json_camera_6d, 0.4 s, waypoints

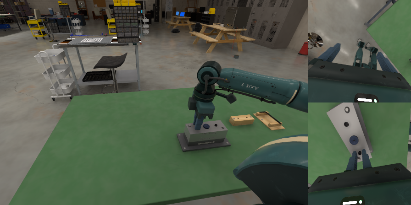R 164 84 551, -1 83 56, -2 56 -83, 15. L -428 91 145, 1 83 56, 73 -38 56, 110. Base. Head -31 34. Camera 1355, 0 -83 -56
{"right": {"position": [0.164, 0.084, 0.551], "rotation": [1.000, 0.021, -0.011, -0.021, 0.557, -0.830], "gripper": 0.015}, "left": {"position": [-0.428, 0.091, 0.145], "rotation": [-0.679, -0.404, 0.613, 0.734, -0.383, 0.561], "gripper": 0.110}, "base": [0.000, 0.000, 0.000], "head": [-0.543, 0.596]}

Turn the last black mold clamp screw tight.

{"right": {"position": [0.164, 0.084, 0.550], "rotation": [0.638, -0.423, 0.643, 0.770, 0.366, -0.523], "gripper": 0.015}, "left": {"position": [-0.428, 0.091, 0.145], "rotation": [-0.679, -0.404, 0.613, 0.734, -0.383, 0.561], "gripper": 0.110}, "base": [0.000, 0.000, 0.000], "head": [-0.544, 0.596]}
